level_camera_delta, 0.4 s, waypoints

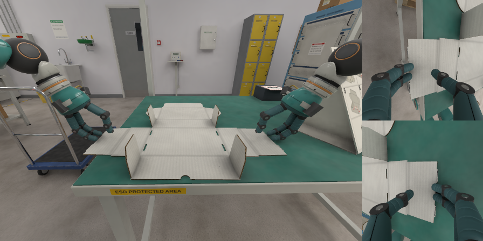R 267 211 356, -42 89 19, 91 41 8, 37, tips 0 -27 145, 12 26 146, -12 28 147. L -247 210 357, 42 90 12, 91 -42 -6, 37, tips 0 26 146, 12 -26 147, -12 -29 147. Base. Head 0 26. Camera 241, 0 43 90, 100 0 0

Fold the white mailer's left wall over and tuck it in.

R497490500500499501499t500500501i500500500m500496500 L503491500500500500498t500500500i500500500m500505499 B500500500 E498499
